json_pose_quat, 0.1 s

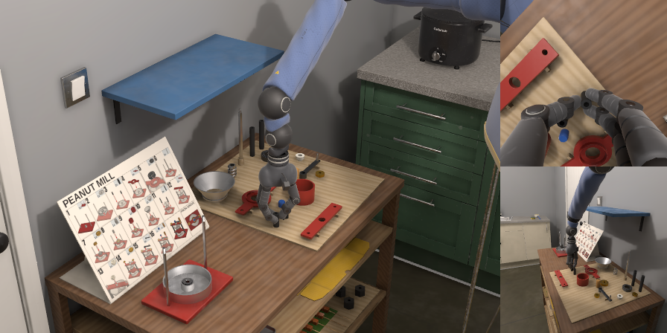R 676 -334 852, 1 0 -100, 97 25 1, 3, tips 0 -14 176, 15 12 178, -15 11 178. Base. Camera 677 1563 2129, 4 -86 -51, -100 -3 -1
{"arm": {"position": [0.676, -0.334, 0.852], "rotation": [0.003, 0.612, 0.791, 0.001], "gripper": 0.003, "thumb": [0.000, -0.014, 0.176], "index": [0.015, 0.012, 0.178], "middle": [-0.015, 0.011, 0.178]}, "base": [0.000, 0.000, 0.000]}

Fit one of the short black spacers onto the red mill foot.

{"arm": {"position": [0.677, -0.335, 0.868], "gripper": 0.000, "thumb": [0.000, -0.006, 0.173], "index": [0.015, 0.006, 0.176], "middle": [-0.015, 0.005, 0.175]}}
